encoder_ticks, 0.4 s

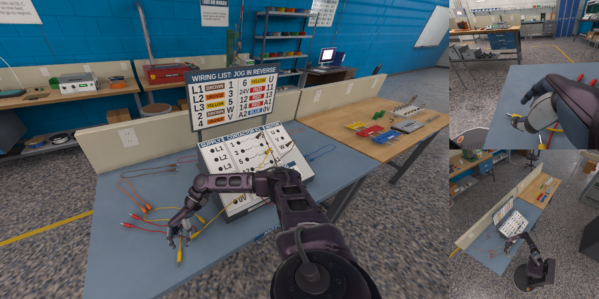R joints 52 55 -74 87 127 -62 -33, 401 -137 59, -57 37 -73, 54 84 0, 15, tips 13 20 105, 12 59 105, 5 36 62, -8 33 56, -18 33 50. Torso joints 722. Base. Head -43 35. Camera 115 -63 610, 60 -56 -58, -69 -73 0
2640,2671,1207,3043,3489,1345,1669,15,13,20,105,12,59,105,5,36,62,-8,33,56,-18,33,50,722,0,0,2048,1556,2447

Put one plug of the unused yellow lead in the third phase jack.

2605,2684,1216,3033,3497,1369,1646,14,13,20,105,12,58,105,5,36,62,-8,33,55,-17,33,50,722,0,0,2048,1558,2448
